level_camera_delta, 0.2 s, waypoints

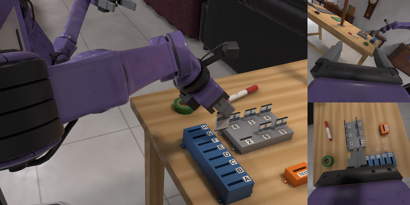R 160 411 551, 62 74 26, 37 2 -93, 3. L -108 381 1118, 74 7 -67, -65 -22 -73, 94. Camera 547, 0 58 81, 100 -1 0

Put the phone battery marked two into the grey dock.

R555504518505500498497 L500500500500500500500
